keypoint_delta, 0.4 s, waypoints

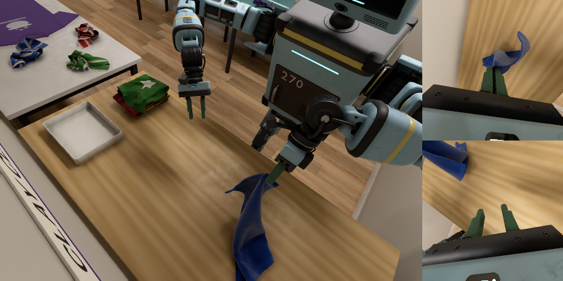R 7 606 601, 16 79 -59, -97 23 4, 36. L 210 509 293, -32 91 -28, 53 42 74, 3. Base. Camera 844, 8 78 62, 100 -10 0

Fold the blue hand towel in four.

R497493499512480484524504503 L506475499499501507491497502 B500500500
